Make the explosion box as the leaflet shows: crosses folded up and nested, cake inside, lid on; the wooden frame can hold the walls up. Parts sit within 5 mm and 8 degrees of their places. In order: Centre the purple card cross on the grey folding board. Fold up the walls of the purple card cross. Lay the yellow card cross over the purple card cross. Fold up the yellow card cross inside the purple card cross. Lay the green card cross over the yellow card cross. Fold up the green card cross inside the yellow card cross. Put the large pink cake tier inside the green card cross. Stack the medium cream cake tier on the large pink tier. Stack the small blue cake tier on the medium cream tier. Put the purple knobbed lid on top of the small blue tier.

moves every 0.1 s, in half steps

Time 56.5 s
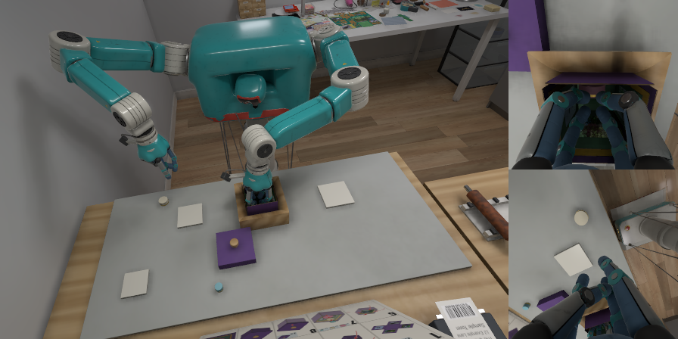C546 R420639389505600502590495544000t500521612i518500631m500524630r483500631e368567437 L488661375490599496419494558015t500514623i514500623m500486623r486500623e554598414

L501510502
L500506503
hold
hold
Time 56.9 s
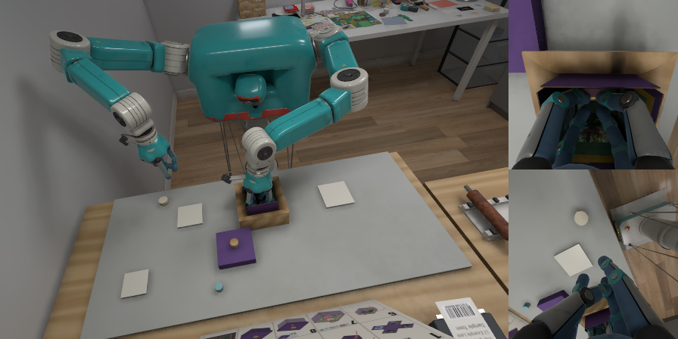C546 R420639389505600502590495544000t500521612i518500631m500524630r483500631e368567437 L488663375491599496419494558015t500514623i514500623m500486623r486500623e554599414

hold
L501498504503500500500
L500498507506500501500
L499496508508502501500
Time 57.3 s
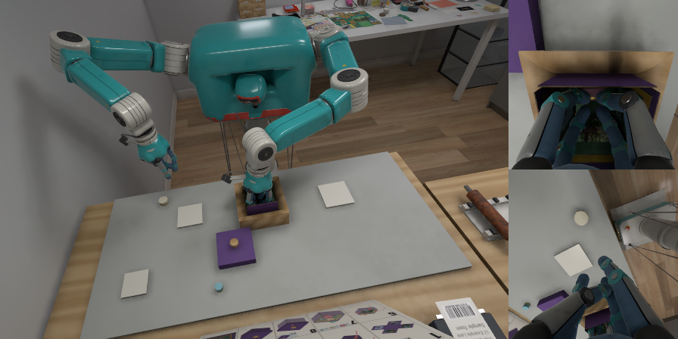C546 R420639389505600502590495544000t500521612i518500631m500524630r483500631e368567437 L488663376490599499419492558015t500514623i514500623m500486623r486500623e554599414

L498496511510502503500i501500501
L498496511511500502500
L498496511510500500500
L497496510508500501500
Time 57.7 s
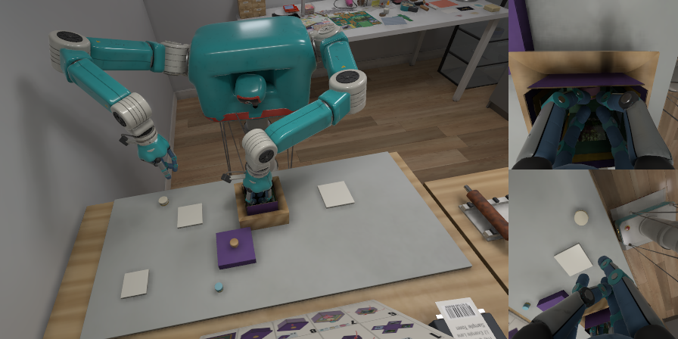C546 R420639389505600502590495544000t500521612i518500631m500524630r483500631e368567437 L487662378489599507420487558015t500514623i514500623m500486623r486500623e553600414

L499498508506500501500
hold
hold
Li502500501
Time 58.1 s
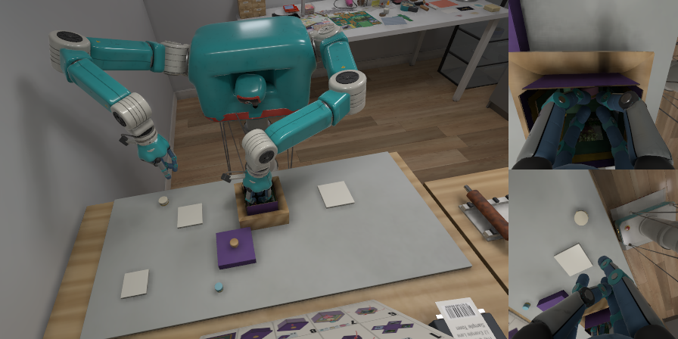C546 R420639389505600502590495544000t500521612i518500631m500524630r483500631e368567437 L487662379489599509420486558015t500514623i513500623m500486623r486500623e553600414

hold
hold
L503498500502500496500
L506498501501500492500
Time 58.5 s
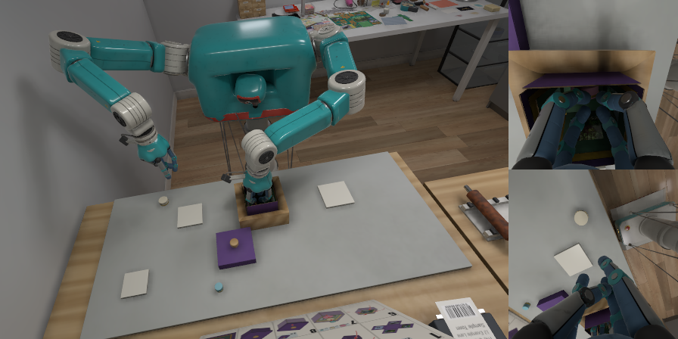C546 R420639389505600502590495544000t500521612i518500631m500524630r483500631e368567437 L488662379491599509419487558015t500514623i514500623m500486623r486500623e553600414

L508498504502502489500i503500501
L509498506503502483500
L510498503503500483500
L510498503503500483500
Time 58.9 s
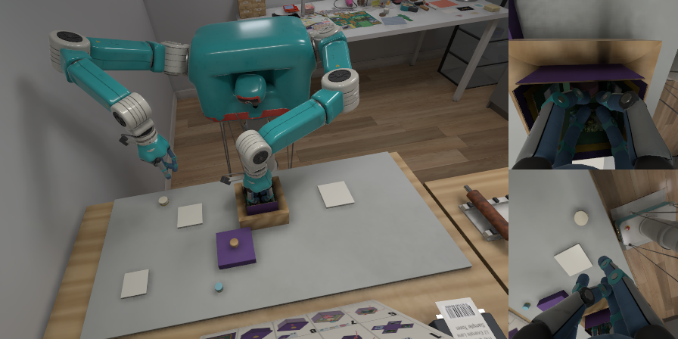C546 R420639389505600502590495544000t500521612i518500631m500524630r483500631e368567437 L490662379501599511419495558015t500514623i514500623m500486623r486500623e549599414

L510498503503502483500
L508498501502502486500i503500502
L507498502500500490500i503500502
L504498502500500493500
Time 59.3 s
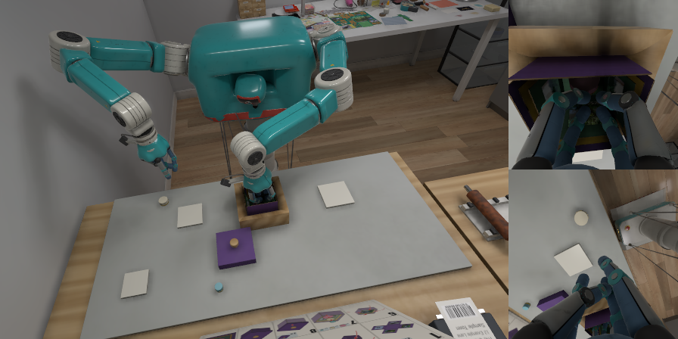C546 R420639389505600502590495544000t500521612i518500631m500524630r483500631e368567437 L492662379511599512419502558015t500514623i514500623m500486623r486500623e544598414

L501494502498500497500
L500490500496500498500i503500501
L502490499
Li499500499
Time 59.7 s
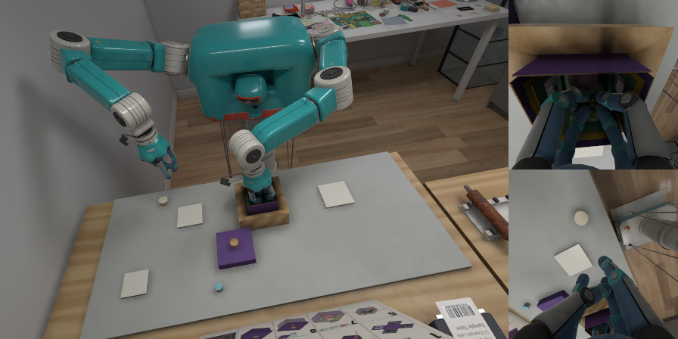C546 R420639389505600502590495544000t500521612i518500631m500524630r483500631e368567437 L492661379512599511419504559015t500514623i517500624m500486623r486500623e544597415

Li498500499
hold
L498498501498500501500t500496500i494500500m500505500r505500500
L497498500496500505500t500495500i494500500m500506500r506500500
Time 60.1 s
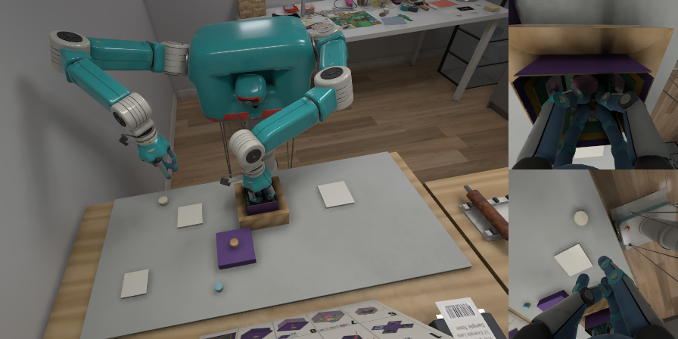C546 R420639389505600502590495544000t500521612i518500631m500524630r483500631e368567437 L492661379512599510419504559012t500513623i513500624m500487624r487500624e544597414

L498500497493500508500t500495500i494500500
L499504496491500511500t500495500i493500499m500506499r506500499
L496510495488500514500t500495500i493500499m500506499r506500499
L496512495489500513500t500495500m500506500r506500500
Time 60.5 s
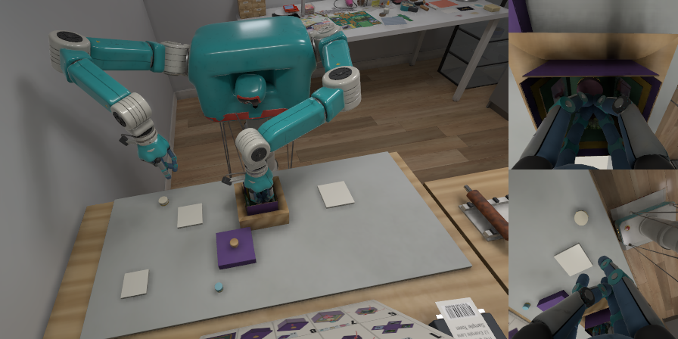C546 R420639389505600502590495544000t500521612i518500631m500524630r483500631e368567437 L491663377503600503419501558002t500508624i508500624m500492624r492500624e549597414

L498510497491500509500t500498499i496500498m500504498r504500498
L499504498t500495497i492500496m500507496r507500496
Lt500494497i491500496m500508496r508500496
hold
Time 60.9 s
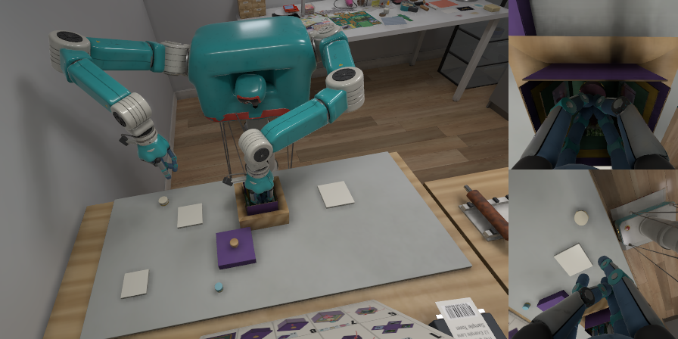C546 R420639389505600502590495544000t500521612i518500631m500524630r483500631e368567437 L491664377500600500419500558001t500507624i507500624m500493624r493500624e552598414

hold
L501504502
L501510502
L498512501
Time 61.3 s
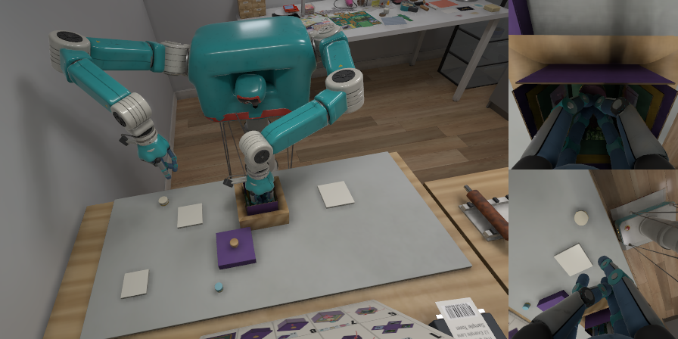C546 R420639389505600502590495544000t500521612i518500631m500524630r483500631e368567437 L491666377500600500419500558000t500507624i507500625m500493625r493500624e551599414

L498510501
L501506502
L501504502t500495497i493500496m500507496r507500496
L498500501
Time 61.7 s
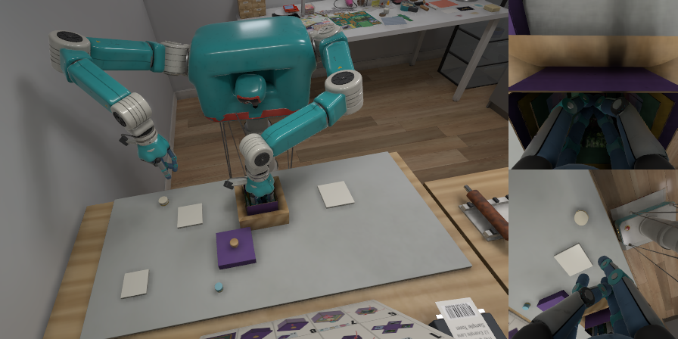C546 R420639389505600502590495544000t500521612i518500631m500524630r483500631e368567437 L491668376500600500419500558000t500507624i507500624m500493624r493500624e551600414

L497498502
L495498504
L492498503
L492498503t500496498
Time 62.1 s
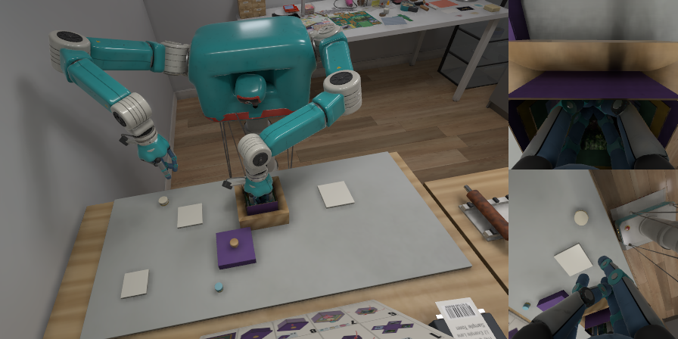C546 R420639389505600502590495544000t500521612i518500631m500524630r483500631e368567437 L490668377500600500419500558000t500507624i507500624m500493624r493500624e550600414

L492498503
Lm500506497r506500497
hold
hold
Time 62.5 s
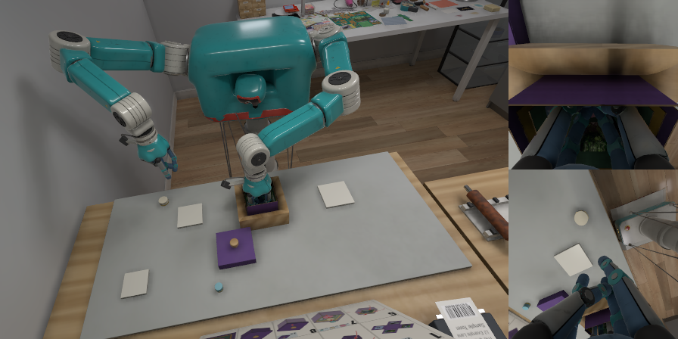C546 R420639389505600502590495544000t500521612i518500631m500524630r483500631e368567437 L489668377500600500419500558000t500507624i507500624m500493624r493500624e549601414

hold
Li494500497
hold
Lt500496497
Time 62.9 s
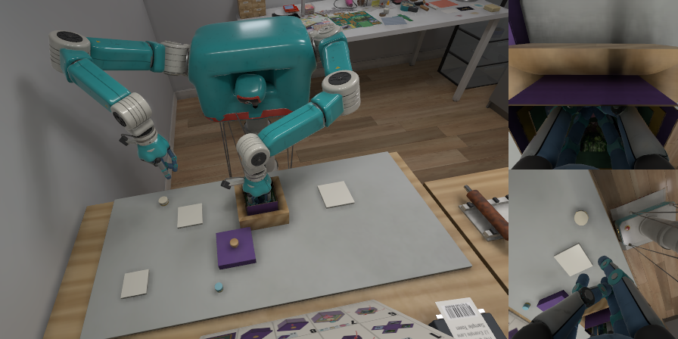C546 R420639389505600502590495544000t500521612i518500631m500524630r483500631e368567437 L489668377500600500419500558000t500507624i507500624m500493624r493500624e549601414

hold
hold
hold
Lt500496498
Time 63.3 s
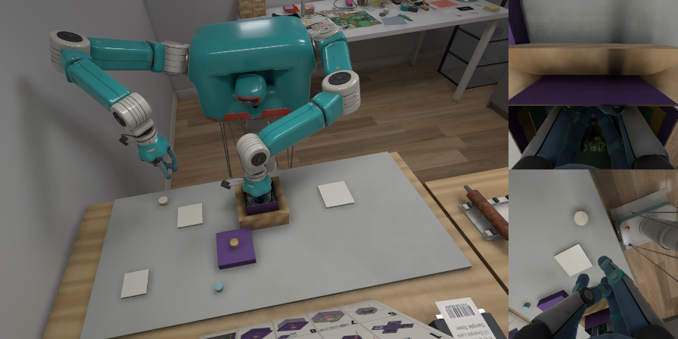C546 R420639389505600502590495544000t500521612i518500631m500524630r483500631e368567437 L489668377500600500419500558001t500507623i507500624m500493624r493500624e549601414

hold
Lm500505497
hold
hold
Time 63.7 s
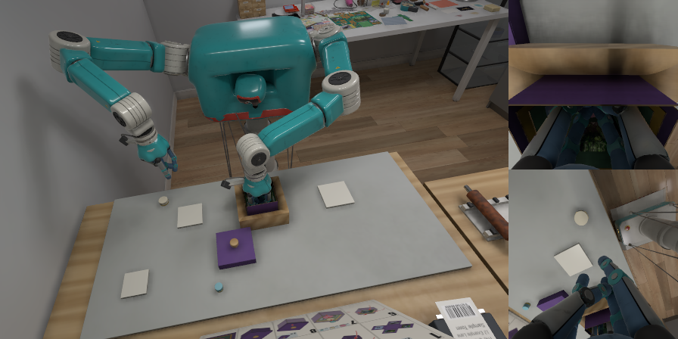C546 R420639389505600502590495544000t500521612i518500631m500524630r483500631e368567437 L489668377500600500419500558001t500507623i507500624m500493624r493500624e549601414

L504498502
L508496501i495500497
L510498500
L507498500m500505497r505500497
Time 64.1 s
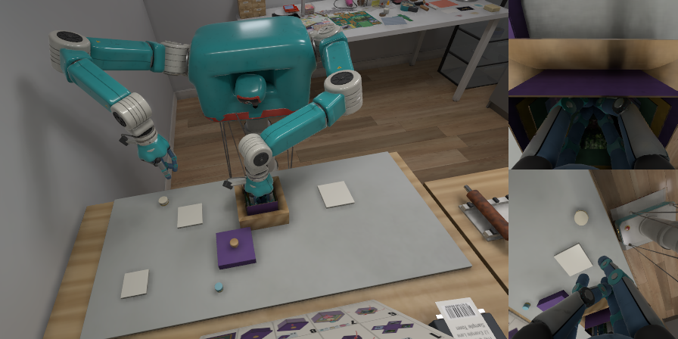C546 R420639389505600502590495544000t500521612i518500631m500524630r483500631e368567437 L490668377500600500419500558001t500507623i507500624m500493624r493500624e551600414

L504500499
L503502500
L501502502
hold
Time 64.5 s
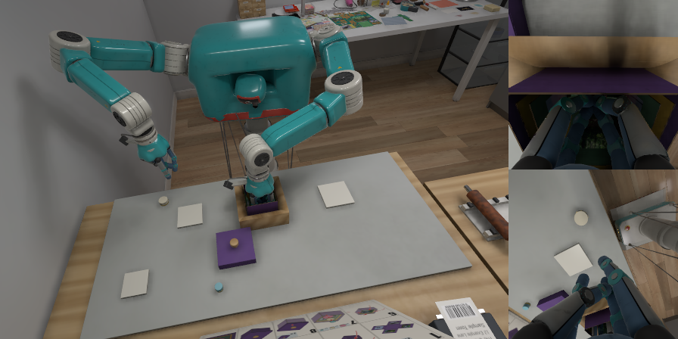C546 R420639389505600502590495544000t500521612i518500631m500524630r483500631e368567437 L491668376500600500419500558001t500507623i507500624m500493624r493500624e551601414

Li495500497
hold
Lt500497498
L500498503t500500498i498500498m500501498r502500498
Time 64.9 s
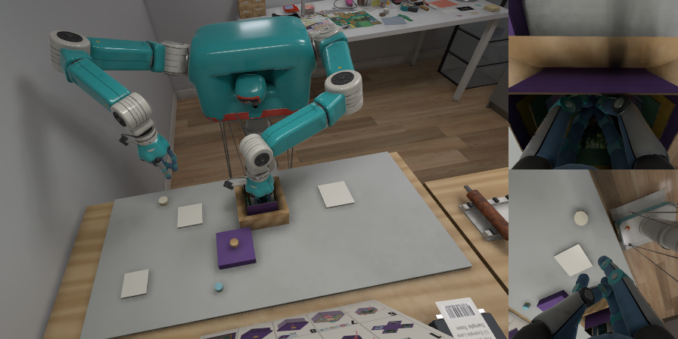C546 R420639389505600502590495544000t500521612i518500631m500524630r483500631e368567437 L491668377500600500419500558001t500507623i507500623m500493623r493500624e551601414

L500496503t500505499i505500499m500495499r495500499
Lt500508500i509500500m500491500r491500500
Lt500508500
Lt500505501
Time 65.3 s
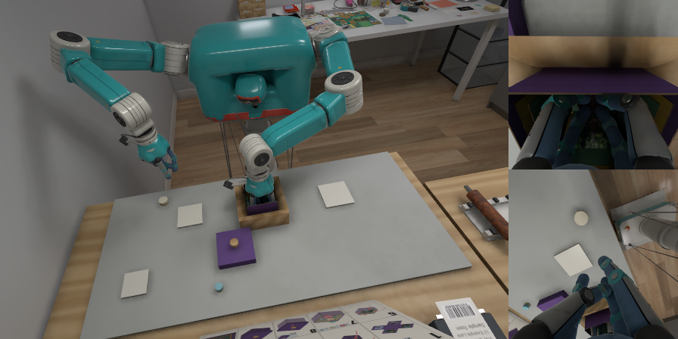C546 R420639389505600502590495544000t500521612i518500631m500524630r483500631e368567437 L491668377500600500419500558016t500515623i515500623m500485623r486500623e551600414

L500498500i502500500r498500500
L500500500t500499500m500499500
L500502503t500499500m500501500
hold
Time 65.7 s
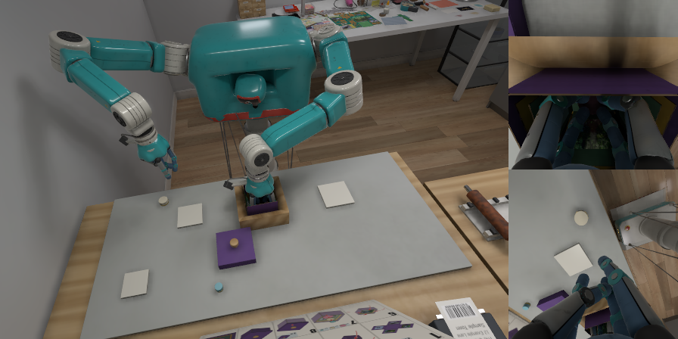C546 R420639389505600502590495544000t500521612i518500631m500524630r483500631e368567437 L491668377500600500419500558018t500515623i515500623m500485623r485500623e551601414

Li499500500r501500500
Lm500501500
Lt500497499i496500499m500504499r504500499
Lm500504498r504500498
L498500501
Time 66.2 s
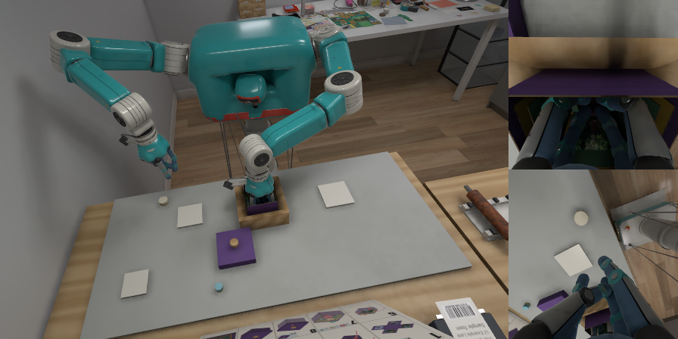C546 R420639389505600502590495544000t500521612i518500631m500524630r483500631e368567437 L490668377500600500419500558012t500513622i512500622m500488622r488500622e551601414

L498500501t500498499i498500499r502500499
L497498502
L492498503
L492498503
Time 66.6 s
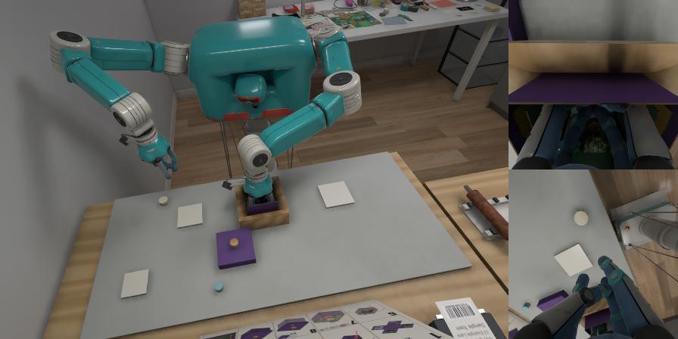C546 R420639389505600502590495544000t500521612i518500631m500524630r483500631e368567437 L489668377500600500419500558010t500512622i511500621m500489621r489500621e550601414

L492498503t500502502i504500502m500497502r497500502
hold
Lt500502501i505500503m500497502r496500502
Li505500502m500497501
L501498502m500497501r497500501
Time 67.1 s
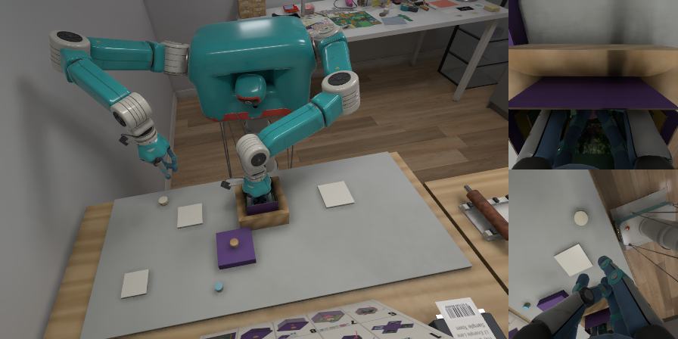C546 R420639389505600502590495544000t500521612i518500631m500524630r483500631e368567437 L489668377500600500419500558015t500514623i514500623m500486623r486500623e549601414

L501498502i504500502m500497501r497500501
Lm500499501
Lr498500501
hold
Lt500499500i497500499m500501500r501500500
L500496500t500495500i492500499m500505500r505500500
L501492502
L500490503t500495500i498500499m500505500r505500500
